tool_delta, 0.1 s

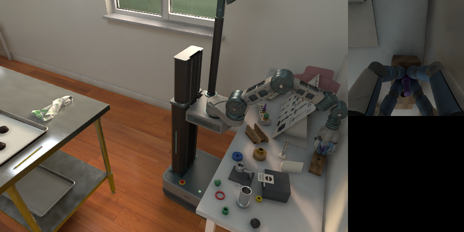R 792 952 953, 5 100 -2, 28 -3 -96, 10, tips 0 -14 157, 15 0 157, 0 15 157, -15 0 157. Base. Camera 1017, 0 61 80, 100 0 0

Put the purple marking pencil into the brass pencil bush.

R500500494500500500490t500512494i482500490m500483490r518500490 B500500500
